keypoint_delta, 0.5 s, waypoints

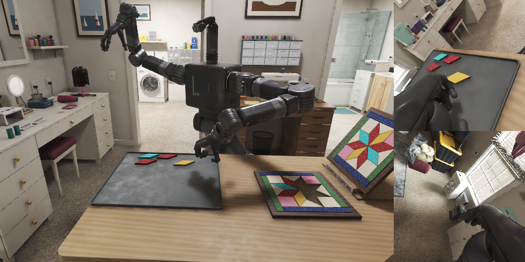R -435 40 1368, 0 100 0, -67 0 -74, 96, tips 15 -12 123, 21 106 124, 4 106 125, -13 107 122, -28 104 102. L 46 458 880, 1 100 1, 82 0 -57, 26, tips 16 -19 106, 16 -76 108, 6 -43 74, -10 -40 66, -21 -39 60. Base. Camera 514, 0 35 94, 100 -1 0

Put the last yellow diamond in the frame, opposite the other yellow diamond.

R500500500500499500500499500 L406519558495500488500500507t500499501i500500500m500500500r500500500l500500499 B500500500
